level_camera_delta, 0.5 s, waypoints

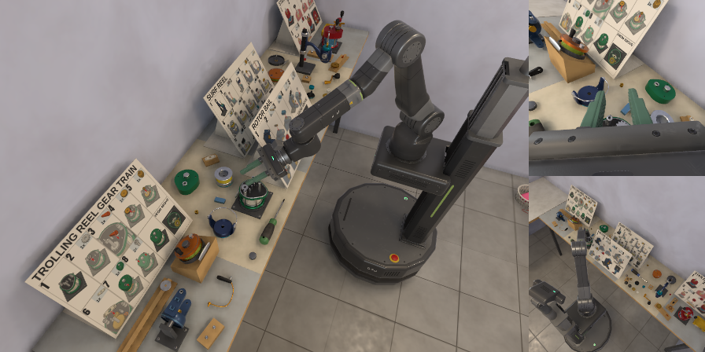R -54 849 695, -85 43 -29, -44 -29 85, 32. Base. Camera 1822, 0 77 64, 100 0 0

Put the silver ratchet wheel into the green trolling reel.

R489505488526444500500 B500500500
